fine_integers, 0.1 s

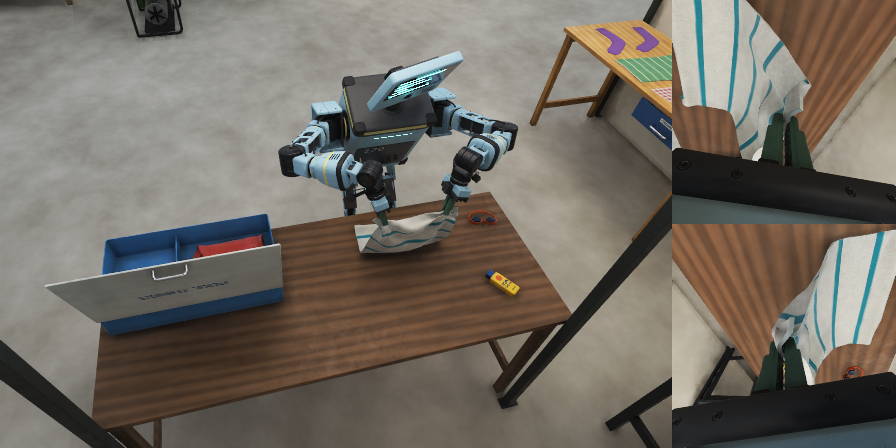R 580 -166 314, 20 27 -94, -98 4 -20, 4. L 581 67 314, 20 -27 -94, 98 3 19, 5. Base. Camera 1544 -614 1488, -63 18 -75, 24 97 3
57951,-16559,31398,-19714,19849,725,429,58135,6669,31361,19770,19895,-758,466,0,0,0

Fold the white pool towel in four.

59434,-16539,30205,-19680,19781,628,0,59598,6637,30145,19765,19883,-710,277,4,17,0
